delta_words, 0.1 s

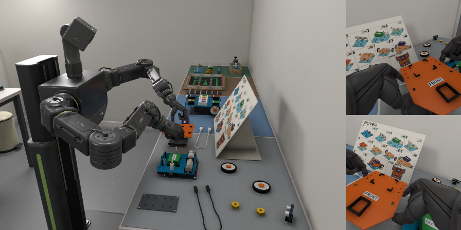R 2 551 1087, 10 89 44, 99 -3 -16, 29, tips 12 11 105, 13 68 105, 5 37 62, -8 34 56, -18 33 50. L 25 550 1225, -4 89 -45, -99 3 15, 29, tips 11 -11 105, 12 -67 105, 5 -36 62, -8 -34 56, -18 -32 50. Base. Camera 645, -1 38 92, 100 1 0

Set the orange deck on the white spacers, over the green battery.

R left 1 up 4 near 47 tipaway 0t502500500i501500500r500500500l500500499 L left 2 up 3 near 49 tipaway 0 close 1t503500499i501500500m500500500r500500500l501500500 B500500500
